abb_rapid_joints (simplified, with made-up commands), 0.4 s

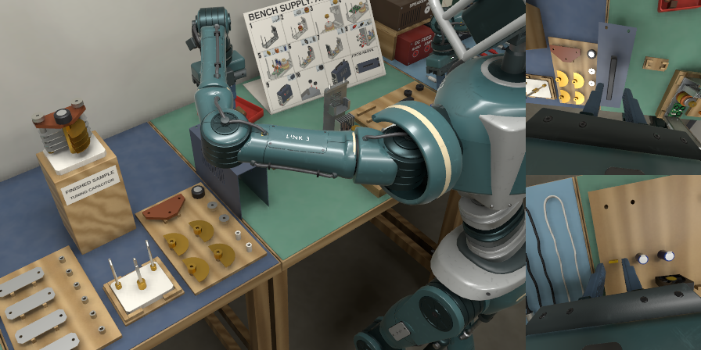R joints 76 62 -88 95 -90 93 28, 413 -354 50, -25 -2 -97, -9 100 0, 30. L joints 98 53 -83 84 94 -105 27, 505 328 241, -1 0 -100, -9 -100 0, 35. Torso joints 442. Base. Camera -458 839 1001, 63 -40 -67, -57 -82 -4
T_ROB_R: MoveAbsJ [76.4,62.3,-88.5,94.8,-90.3,93.1,27.5], v10, fine, tool0;
T_ROB_R: g_MoveTo 30.1;
T_ROB_L: MoveAbsJ [98.2,53.0,-82.6,84.2,93.8,-104.9,26.8], v10, fine, tool0;
T_ROB_L: g_MoveTo 34.8;
Set_torso [442.0];
Set_base [0.0,0.0,0.0];

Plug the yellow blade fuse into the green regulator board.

T_ROB_R: MoveAbsJ [77.3,62.7,-90.6,94.3,-88.7,91.2,31.7], v30, fine, tool0;
T_ROB_R: g_MoveTo 29.6;
T_ROB_L: MoveAbsJ [99.8,54.1,-85.1,85.6,94.8,-103.3,32.3], v30, fine, tool0;
T_ROB_L: g_MoveTo 30.3;
Set_torso [443.3];
